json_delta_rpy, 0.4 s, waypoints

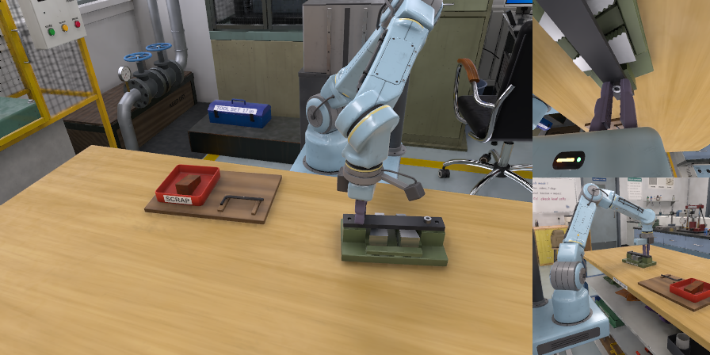R 543 162 77, 0 1 -100, 100 -2 0, 12. Camera 1150 225 549, -78 -32 -53, -34 94 -7

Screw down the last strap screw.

{"arm": {"position": {"x": -0.1, "y": -6.8, "z": 0.0}, "rotation": {"roll": -0.2, "pitch": -0.2, "yaw": -49.8}, "grip": 0.00}}
